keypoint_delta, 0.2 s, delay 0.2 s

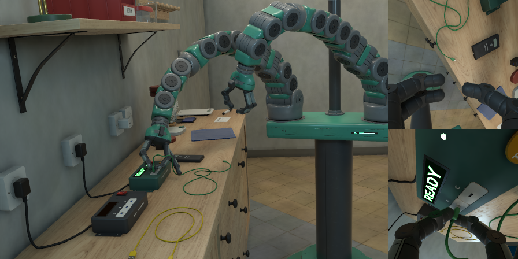R -170 418 1333, -17 77 -62, 89 38 23, 42, tips 0 -7 142, 12 96 134, -12 8 143. L 124 270 1453, -25 93 26, -71 -36 60, 22, tips 0 20 130, 12 -19 130, -12 -19 131. Camera 1279, -2 22 98, 100 8 0

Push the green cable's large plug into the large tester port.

R500500500478491495523510507t500481498i500500500m500514498 L500500500503502497497498503t500500500i500500500m500501500
